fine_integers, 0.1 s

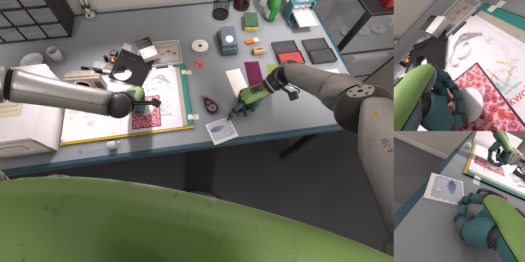R 508 -80 -14, -34 6 -94, -31 93 17, 0, tips 32 78 94, 29 110 121, 6 40 64, -10 38 59, -22 37 55. L 445 310 4, 1 0 -100, -96 -28 -1, 0, tips 17 -37 107, 19 -53 109, 7 -44 73, -10 -41 65, -21 -39 58. Camera 107 14 681, 39 9 -92, 23 -97 0
50793,-7952,-1362,4904,-27612,-1699,0,3233,7827,9418,2867,10972,12111,570,4020,6363,-999,3789,5901,-2231,3736,5499,44452,31003,406,-25054,18885,-198,0,1724,-3714,10720,1878,-5310,10885,672,-4376,7286,-990,-4075,6484,-2150,-3893,5847

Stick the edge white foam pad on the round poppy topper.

50791,-8067,-1830,4882,-27690,-1417,0,3227,7824,9412,2569,10188,12363,573,4022,6354,-1002,3801,5902,-2168,3765,5567,44464,31031,284,-25053,18882,-195,0,1729,-3921,10628,1875,-5123,10794,666,-4377,7277,-994,-4086,6474,-2124,-3891,5833
